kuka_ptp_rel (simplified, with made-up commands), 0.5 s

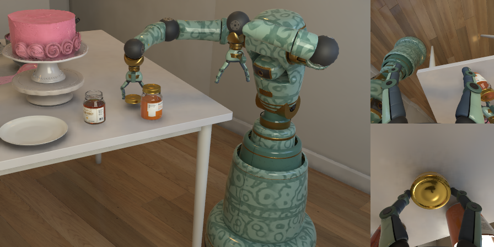R joints 102 44 -94 72 -88 87 71, 517 -241 794, 0 0 -100, -74 68 0, 54, tips 0 -35 97, 0 30 97. L joints 122 38 -89 101 -71 100 35, 413 103 937, 0 0 -100, 87 -49 0, 83, tips 0 50 96, 0 -49 97. Torso joints 210. Camera 1499 995 1438, -64 -64 -42, -72 69 5

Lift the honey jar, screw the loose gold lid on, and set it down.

R: PTP_REL {A1 1.03, A2 9.30, A3 0.72, A4 30.29, A5 -0.67, A6 1.07, A7 34.82}
R: GRIP(53.6)
R: SET_thumb({thumb_x 0.0, thumb_y -6.5, thumb_z 0.2})
R: SET_index({index_x 0.0, index_y 9.4, index_z 0.8})
L: PTP_REL {A1 -0.05, A2 -0.06, A3 -0.03, A4 -0.15, A5 -0.03, A6 0.00, A7 -0.10}
